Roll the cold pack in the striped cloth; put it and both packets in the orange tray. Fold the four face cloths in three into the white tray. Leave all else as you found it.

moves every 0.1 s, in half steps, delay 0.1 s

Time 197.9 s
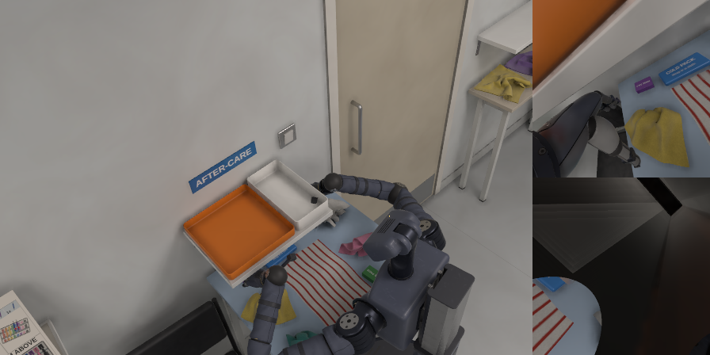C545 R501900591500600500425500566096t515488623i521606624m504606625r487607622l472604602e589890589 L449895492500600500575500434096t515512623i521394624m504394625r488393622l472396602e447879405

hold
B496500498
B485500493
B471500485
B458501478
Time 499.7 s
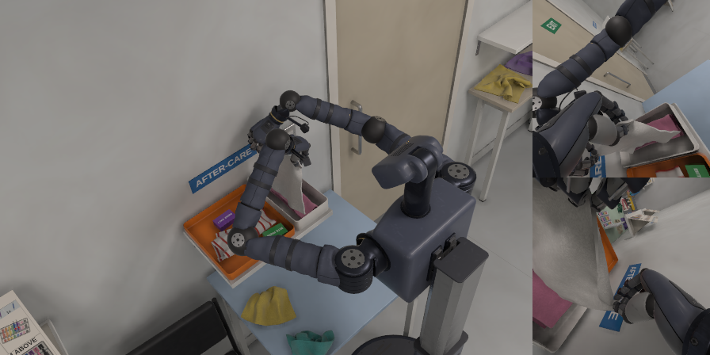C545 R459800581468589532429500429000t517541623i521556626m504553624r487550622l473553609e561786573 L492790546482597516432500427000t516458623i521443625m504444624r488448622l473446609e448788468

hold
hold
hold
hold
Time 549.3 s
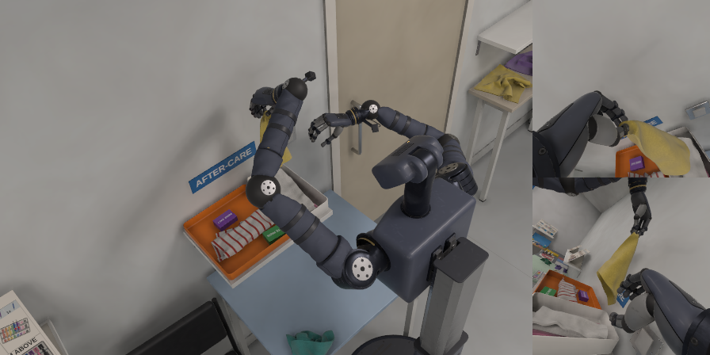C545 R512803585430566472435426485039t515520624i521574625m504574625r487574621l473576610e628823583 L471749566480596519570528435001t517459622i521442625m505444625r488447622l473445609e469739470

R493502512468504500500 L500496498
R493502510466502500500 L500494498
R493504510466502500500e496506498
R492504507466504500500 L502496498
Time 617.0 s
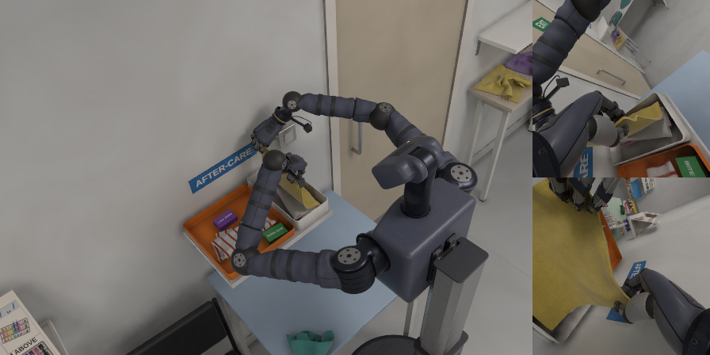C545 R461806586467589531432500427000t516542622i521558625m504555624r487552621l473554610e567774576 L487806542481596519429500429002t516460623i521443625m504443625r487448622l473446609e447806463

R510512507 L515514509
R510512507 L515514509
R510512507 L515514509
R510514507 L513514509
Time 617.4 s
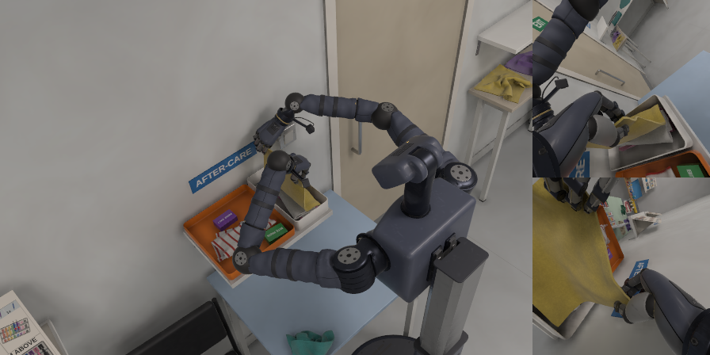C545 R463809587467589531432500427000t516542622i521558625m504555624r487552621l473554610e569775577 L491809544481596519429500429002t516460623i521443625m504443625r487448622l473446609e448808465

R509514509 L513514509
R509514509 L515514509
R510514507 L515514509
R512514507 L513514509
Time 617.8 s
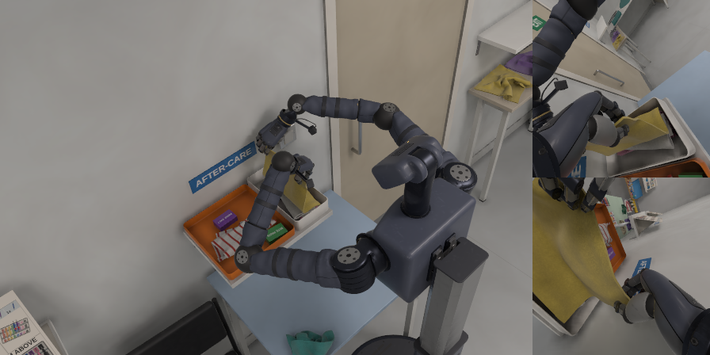C545 R465812589467589531432500427000t516542622i521558625m504555624r487552621l473554610e572777579 L494813547481596519429500429002t516460623i521443625m504443625r487448622l473446609e449809467

R511514509e510502507 L513514509
R513514509e514498507 L513516511
R513514509e516502507 L515516511
R515514511e513508509 L515514511
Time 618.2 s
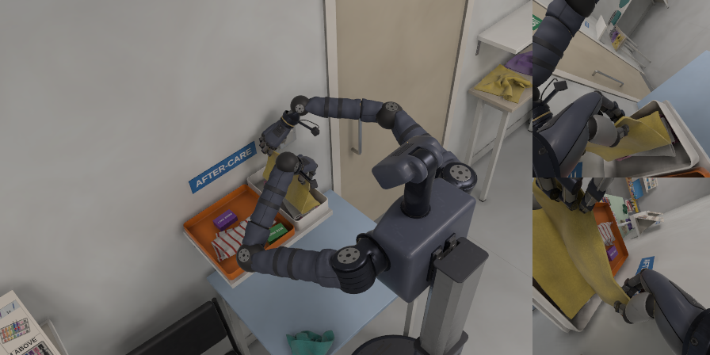C545 R467815591467589531432500427000t516542622i521558625m504555624r487552621l473554610e574778581 L496816549481596519429500429002t516460623i521443625m504443625r487448622l473446609e451811469

R515516513 L515514513
R515516513 L515516513
R515516511 L515516511
R513514511 L513514509
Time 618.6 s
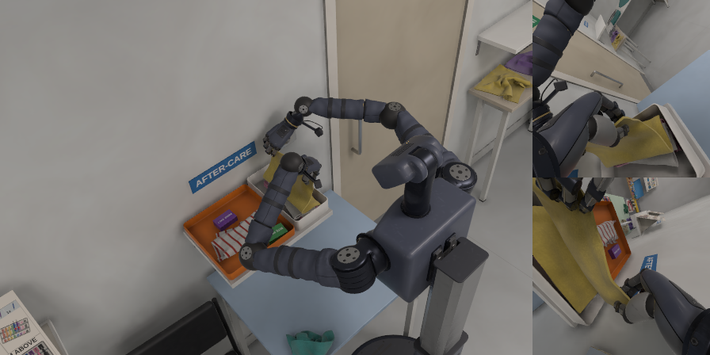C545 R471819594467589531432500427000t516542622i521558625m504555624r487552621l473554610e577780582 L500819552481596519429500429002t516460623i521443625m504443625r487448622l473446609e452813471

R512516507 L510516507
R508518504 L508518504
R504518504 L504518502
R502518502 L502518500
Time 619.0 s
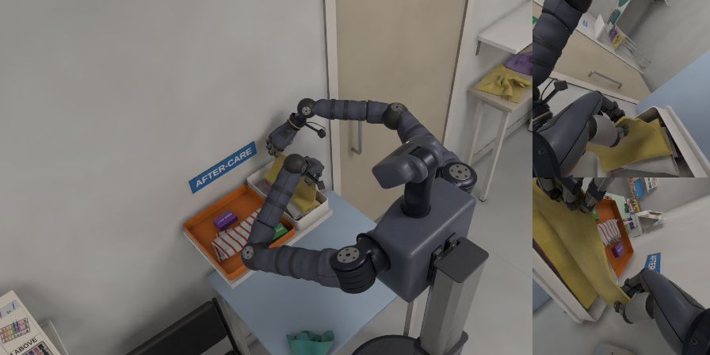C545 R473823595467589531432500427000t516542622i521558625m504555624r487552621l473554610e580782584 L502823553481596519429500429002t516460623i521443625m504443625r487448622l473446609e453815472

R500520500 L500520500
R500522498 L500522498
R500524498 L500524498
R500522498 L500522498
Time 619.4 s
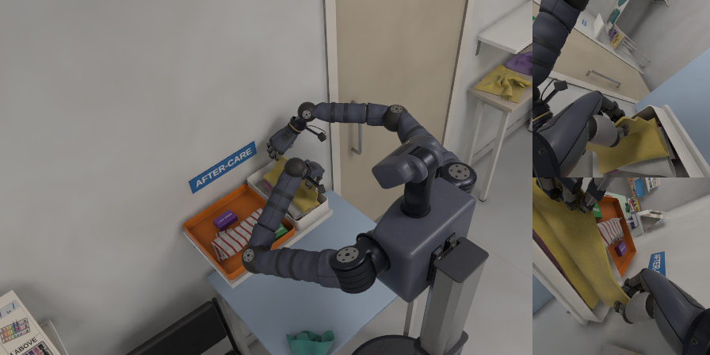C545 R473827596467589531432500427000t516542622i521558625m504555624r487552621l473554610e580785584 L502828553481596519429500429002t516460623i521443625m504443625r487448622l473446609e454817471

R498520498 L498522498
R498520498 L496520498
R494520496 L494518496
R491518491e488502497 L491518491
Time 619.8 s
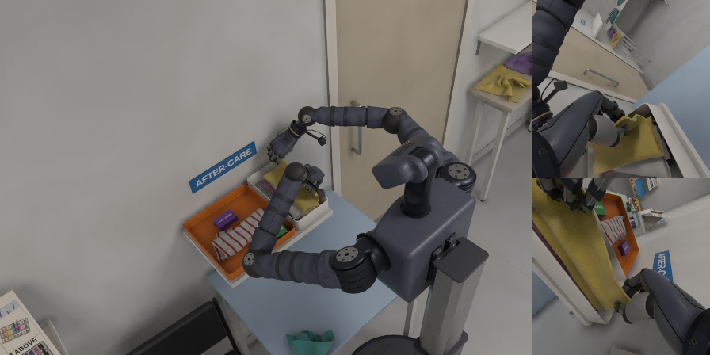C545 R472832595467589531432500427000t516542622i521558625m504555624r487552621l473554610e580787584 L501832553481596519429500429002t516460623i521443625m504443625r487448622l473446609e454820469

R487516489 L487518489
R487516489 L487516489
R487516489 L487514489
R487512489 L487512489
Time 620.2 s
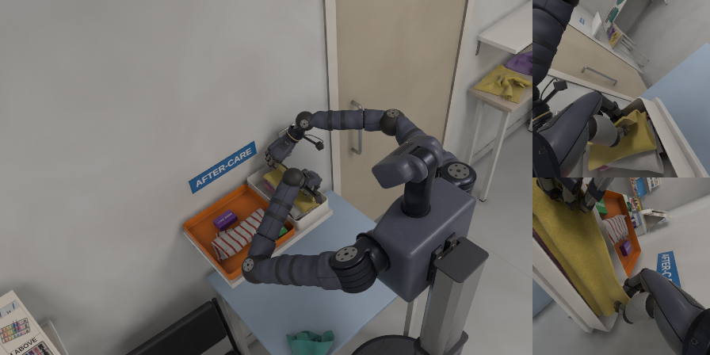C545 R470836593467589531432500427000t516542622i521558625m504555624r487552621l473554610e578788583 L499836550481596519429500429002t516460623i521443625m504443625r487448622l473446609e453822465

R487512489 L487512489
R487510489 L487512487
R487508487 L487508489
R489506489 L489506491
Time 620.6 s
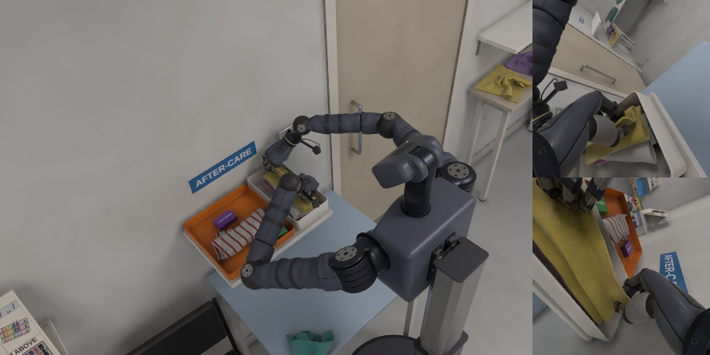C545 R467838591467589531432500427000t516542622i521558625m504555624r487552621l473554610e575790582 L496839548481596519429500429002t516460623i521443625m504443625r487448622l473446609e452823460

R492504494 L492504494
R496502498 L496502496
hold
hold
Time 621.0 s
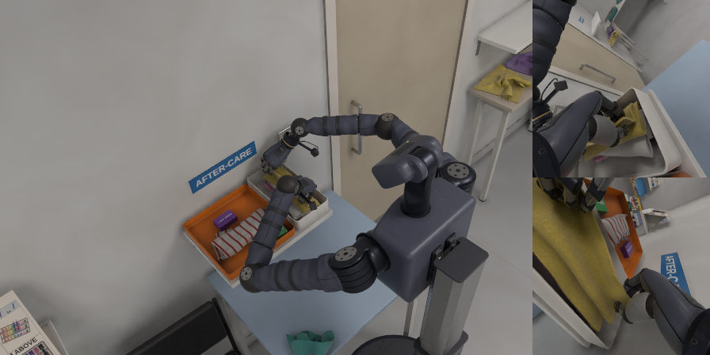C545 R465839589467589531432500427000t516542622i521558625m504555624r487552621l473554610e573790581 L494839547481596519429500429002t516460623i521443625m504443625r487448622l473446609e451823458

hold
R498500498 Lt500493498
Rt499502499i500497499m501500500r500502500l500502500 L498500498t500494499i500505499
R498500498t499496501i499500500m500503501r500506500l500505500 Lt499497499i500503499m500501500r500498500l500498500
R498500496t499490502i500504500m500507501r500508500l498510500 L496500498t499504500i500499499m500497500r500493500l500493500
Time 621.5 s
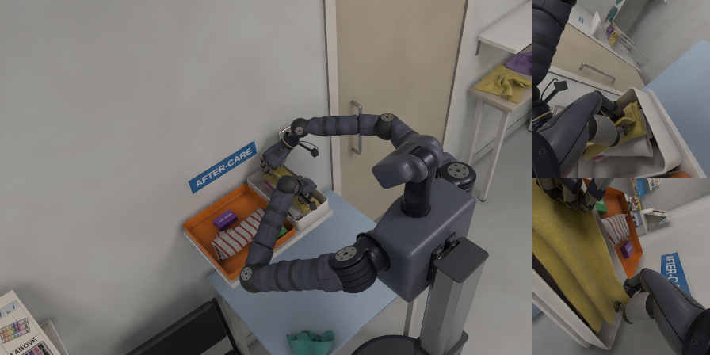C545 R465839589467589531432500427000t516542622i521558625m504555624r487553621l473555610e573791581 L494840547481596519429500429002t517460623i521442626m504443625r487448622l473446609e451823458

R496498496t499488502i500506501m500508501r500509500l499508500 L496498496t498509501i500495500m500495501r500490500l498490500
R494498496t499492501i500504500m500505500l500506500 L494498496l500493500
R494496496t500494500i500505500m500505500r500506500l501506500 L494496496t499509501i500493500m500494500r500492500l500492500
R494496496t500497500i500503500m500503500 L494496496t500505501i500497500m500497500r500496500l501496500
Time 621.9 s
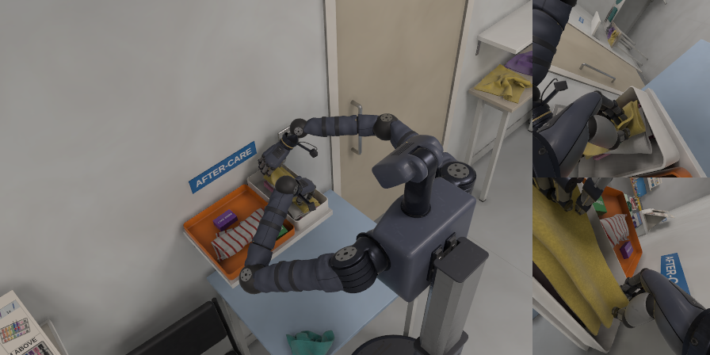C545 R464839588467589531432500427017t515531624i521563625m504563625r487563621l472565610e572791581 L493839546481596519429500429015t515468624i521438626m504438626r487438622l472436609e451823457

R494492496t500495500i500505500m500505500r500505500l500505500 L496492496t500506500i500495500m500495500r500495500l500494500
R496490496l500504500 L496490496t500503500l500497500
R496486496t500496500i500504500m500504500r500504500l500504500 L496488496t500504500i500495500m500495500r500496500l500496500
R494484496t500497500i500503500m500503500r500503500 L494484494i500497500m500497500
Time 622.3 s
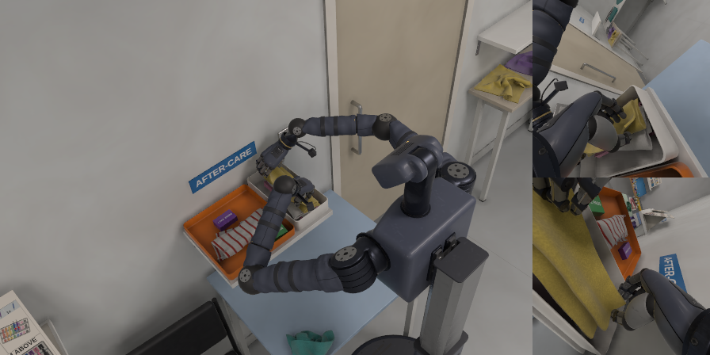C545 R463837587467589531432500427028t515526624i521568625m504568625r487569621l473571610e571790580 L492838545481596519429500429026t515474624i521432625m504432625r487432622l473430609e451822456

R494478496 L494478496t500503500i500498500m500498500r500498500l500497500
R496474496e498478496 L496474496
R500468498 L498470498r500499500l500499500
R502464500 L500464500
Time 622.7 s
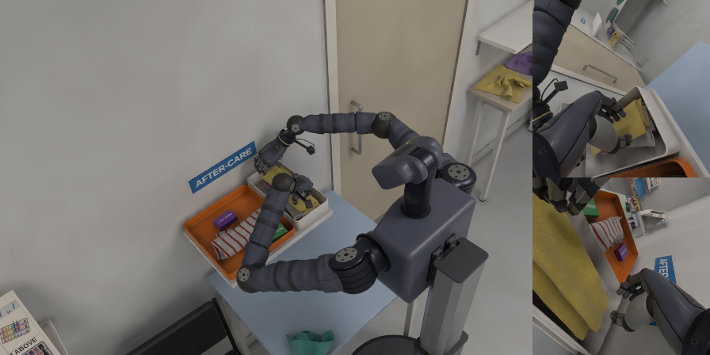C545 R462832587467589531432500427032t515524624i521570625m504571625r487571621l473573610e570787579 L491833544481596519429500429032t515477624i521430625m504430625r487429622l473427609e450821456

R502460502 L502460502
R502462500 L504460502
R502460500 L504460500
R502462500 L502464500
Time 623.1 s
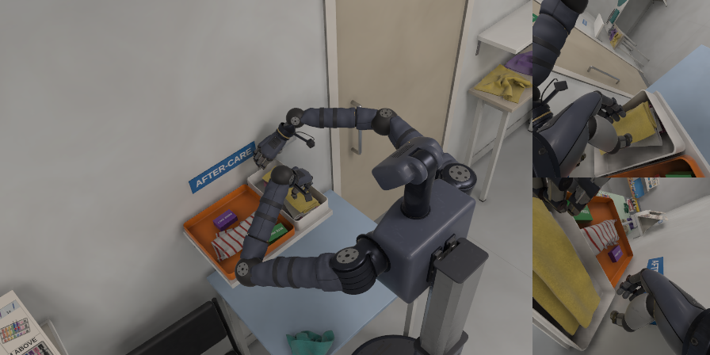C545 R462824587466589531432500427032t515523624i521570625m504571625r487571621l473573610e570783579 L491824544481596519429500429032t515477624i521430625m504430625r487429622l473427609e449817459

R502470500 L500472500
R500478500 L500478500
R500488500 L500488500
hold
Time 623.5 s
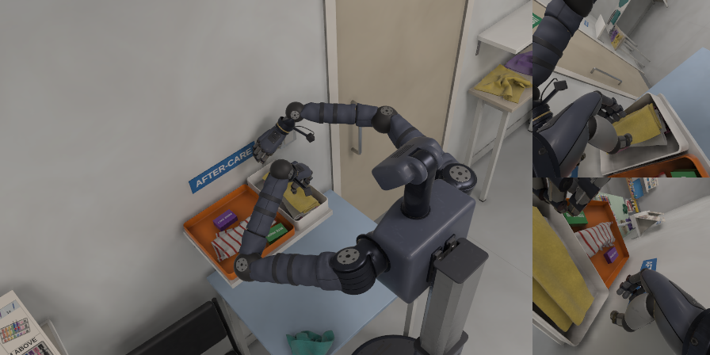C545 R462818587467589531432500427032t515523624i521570625m504571625r487571621l473573610e570780578 L491818544481596519429500429032t515477624i521430625m504430625r487429622l473427609e449813462

hold
R502498500 L504498498498498500500
R506496498502500500500 L506496492496496502500
R512492497504500502500 L513496485494494502500
R518490495504502504500t500499500l500501500 L521496479490492503500t500499500r500501500l500501500
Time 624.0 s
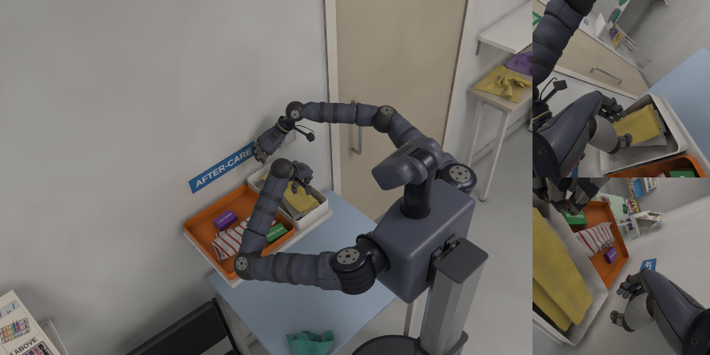C545 R463817587467589532432500427032t515523624i521570625m504571625r487571621l473573610e570779579 L492818544480596517430499428032t515477624i521430625m504430625r487429622l473427609e448812463

R524488494504502506500 L526494474486488503500
R526484496506500506500 L528494470484486503500t500498500i500501500m500501500r500501500
R526484496506500506500 L528496470484486503500t500499500
R524486494506502506500 L528498470482488503500
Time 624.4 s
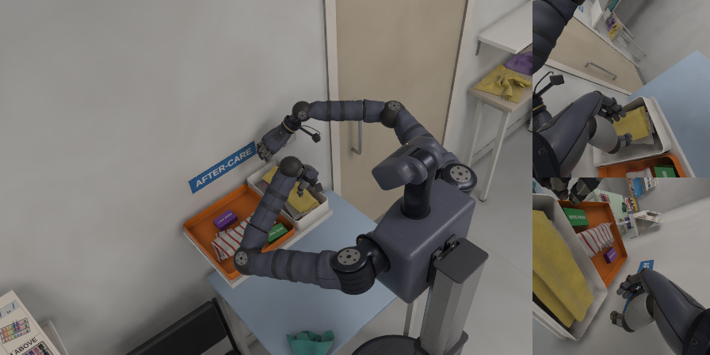C545 R467815586463586535431500427033t515523624i521570625m504571625r487571621l473573610e578777582 L497817538477597506437490423031t515476624i521430625m504430625r487430622l473427609e449809465

R525486492506502506500 L526498468482486503500
R524486494506500506500i500501500m500501500r500501500 L528500468484486503500
R526488496506500504500 L528502468484486503500e501474514
R526488496506502504500e534482506 L528508466482486501500e499464508
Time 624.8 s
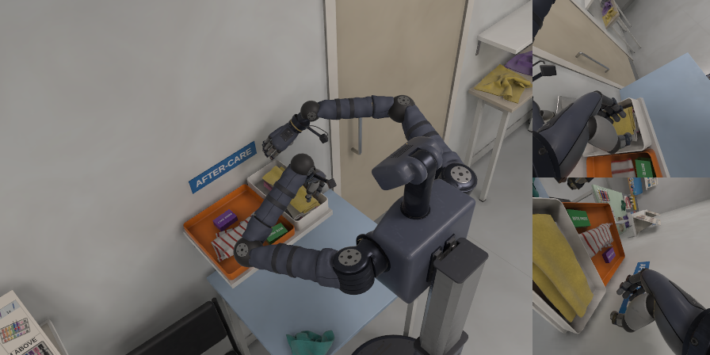C545 R472811585459583539431500428033t515523624i521571625m504571625r487571621l473573610e586775585 L503817531475597492445479419030t515475624i521431625m504431625r487430622l473428609e450805470

R524486494506502506500e534480504 L530520462482484501500e498468502
R524488494506500506500 L531532458482484501500e496472498
R526490496508500506500 L529544456482484499500e496490496
R526492496506502506500 L527550458484484499500
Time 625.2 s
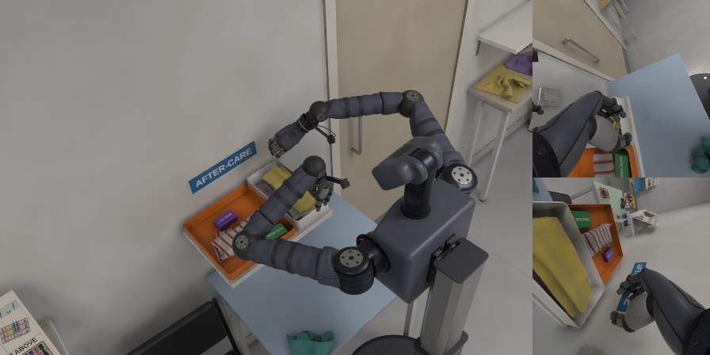C545 R478809584456579543430500429034t515523624i521571625m504572625r487572621l473573610e593771586 L509821522476594476455467417030t515475624i521431625m504431625r487430622l473428609e449798471

R524492496506502506500 L525558457484486499500
R524492496506500504500 L522562461486486499500
R526494496506500504500 L516564465486484499500
R526494496508502506500t500499500l500501500 L510562469488484499500
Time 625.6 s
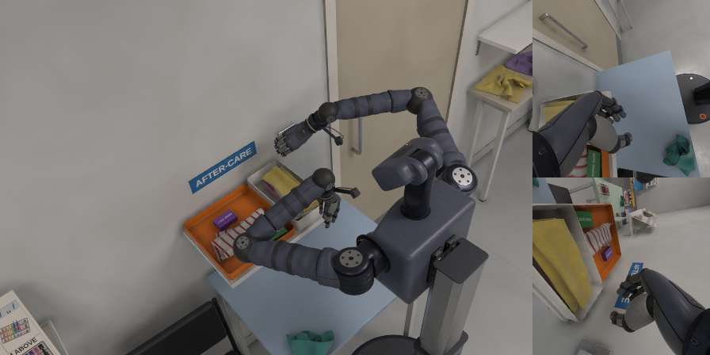C545 R483807583453574547429500429034t515523624i521571625m504572625r487572621l473573610e600770587 L515833512481591463464458417030t515475624i521431625m504431625r487430622l473428609e449802470

R526494496508502506500 L504560474490484499500
R526494496506502506500e532488500 L497558478492484499500
R526494496506502506500 L489558477494486500500
R526494496508500506500 L482560473496486500500
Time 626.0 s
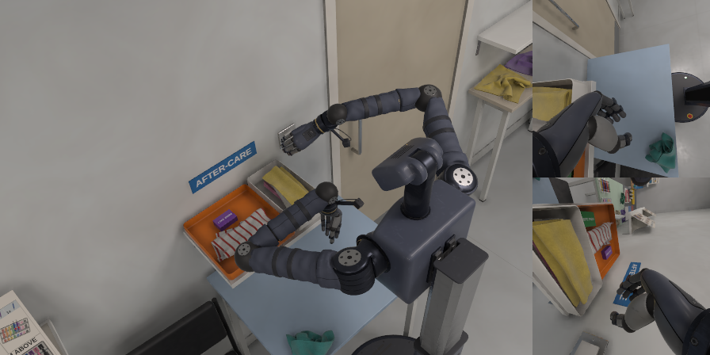C545 R489805583450569551428500430035t515522624i521571625m504572625r487572621l473574610e607768587 L516847506486587453474451417030t515475624i521431625m504431625r487430622l473428609e449810467

R526494496508500504500 L474564468498486500500
R526494498506502504500 L470564466500488500500
R526494498506502506500 L466564462500488502500
R526496496506502506500 L462562462500488502500
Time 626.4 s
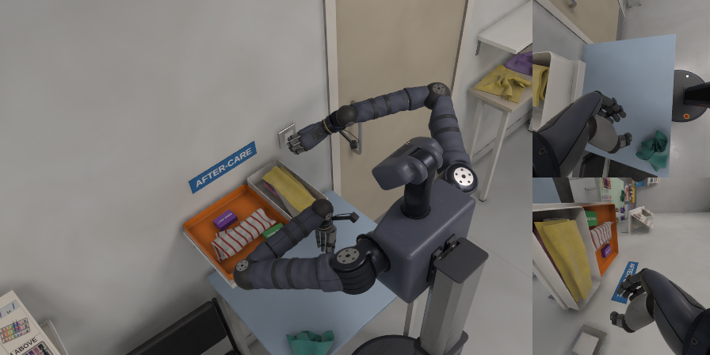C545 R495804582447564555428500431035t515522624i521571625m504572625r487572621l473574610e614768587 L511860499492586450483450415030t515475624i521431625m504431625r487430622l473428609e447817454

R528496498508502506500 L462560464500488500500
R528494498508502506500 L460560463500488500500
R526494498508502506500e530500496 L460556463502488502500
R526496498506502504500i500501500r500501500 L460550465502490502500
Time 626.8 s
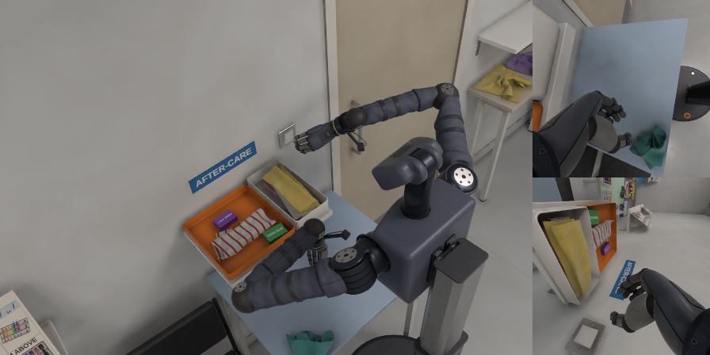C545 R501802582445559559427500432035t515522624i521571625m504572625r487572621l473574610e621769587 L503874491496586449491449414030t515475624i521431625m504431625r487430622l473428609e447820437

R526496498506500504500 L460546469502490502500
R528498498508500506500 L460544471502490500500
R528498500508502506500 L462542472500490500500
R528498500508502506500 L460540471500490500500
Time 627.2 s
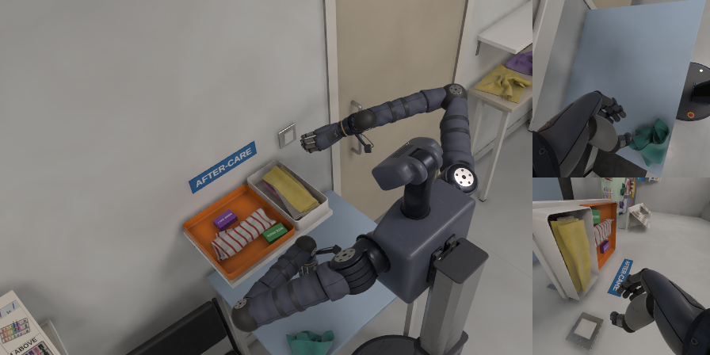C545 R506801582443553563426500432035t515522624i521572625m504572625r487573622l473574610e628770586 L495884484499587450498450413030t515475624i521431625m504431625r487430622l473428609e448819422

R526498500508502506500 L458538471500490500500
R526498498506502506500 L458536471500490500500
R526500498506502504500 L458534473500490500500
R526500500506502504500 L457530475500492500500
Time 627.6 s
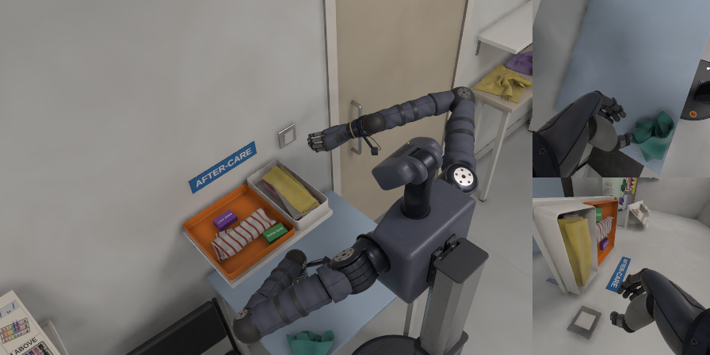C545 R512801582441547566425500433035t515522624i521572625m504572625r487573622l473574610e635774585 L486893477503586450505450414030t515475624i521431625m504431625r487430622l473428609e449816412

R524500502506502504500 L461524480500492500500
R518500501506500504500 L469518484
R512502501 L479510491500496502500
R508502501502500502500 L488506493
